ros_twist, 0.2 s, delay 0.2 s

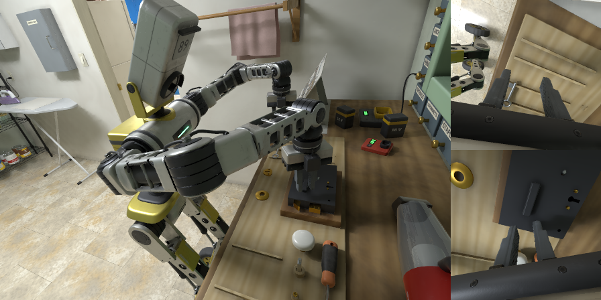R 490 -69 107, 2 -2 -100, 91 41 1, 22. L 384 314 111, 0 0 -100, 100 10 0, 45. Base. Camera 491 -573 539, -33 79 -52, 94 31 -14

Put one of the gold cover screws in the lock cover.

right_twist: {linear: {x: -0.007, y: -0.198, z: 0.000}, angular: {x: 0.00, y: 0.03, z: 1.88}}
right_gripper: {position: 0.023}
left_twist: {linear: {x: 0.000, y: 0.000, z: 0.000}, angular: {x: 0.00, y: 0.00, z: 0.00}}
left_gripper: {position: 0.045}
cmd_vel: {linear: {x: 0.000, y: 0.000}, angular: {z: 0.00}}
